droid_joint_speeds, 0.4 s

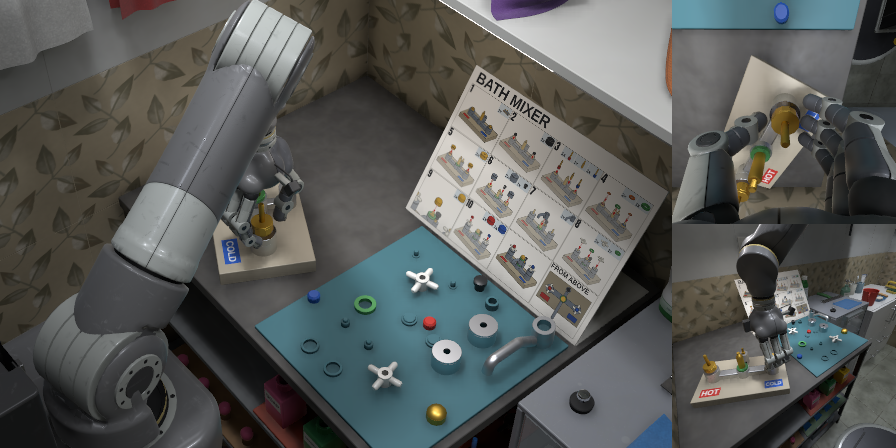R joints -9 48 33 100 -49 49 -127, 521 313 98, 0 0 -100, -100 9 0, 45, tips 0 -35 176, 30 33 178, 0 33 178, -30 33 178. Torso joints 878. Base. Camera -219 -719 1343, 47 53 -71, 75 -66 0

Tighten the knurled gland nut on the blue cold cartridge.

[0.00, 0.00, 0.00, 0.00, 0.00, 0.00, 0.01, 0.77, 0.000, 0.019, 0.000, 0.000, -0.018, 0.000, 0.000, -0.010, 0.000, 0.000, -0.019, 0.000, 0.000, 0.000, 0.000, 0.000]
